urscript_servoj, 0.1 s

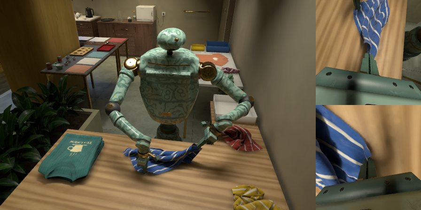R joints 58 17 -84 73 83 -88 3, 464 -82 820, 2 2 -100, 99 -15 2, 2. L joints 9 57 -23 121 103 -82 -35, 346 221 949, 8 -57 -82, -99 1 -10, 2. Torso joints 413. Base. Camera 1337 131 1801, -85 -13 -51, -15 99 0
servoj([1.0064, 0.3044, -1.4655, 1.2779, 1.4537, -1.5341, 0.0456]) # right
rq_move(250) # right
servoj([0.1603, 0.9980, -0.4060, 2.1083, 1.7910, -1.4259, -0.6097]) # left
rq_move(251) # left
set_torso([0.413])
set_base([0.000, 0.000, 0.0000])

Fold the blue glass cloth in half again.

servoj([1.0264, 0.4152, -1.4313, 1.4447, 1.4688, -1.5233, -0.0025]) # right
rq_move(253) # right
servoj([0.2372, 0.9901, -0.4179, 2.1223, 1.7753, -1.4528, -0.5588]) # left
rq_move(255) # left
set_base([0.000, 0.000, -0.0002])
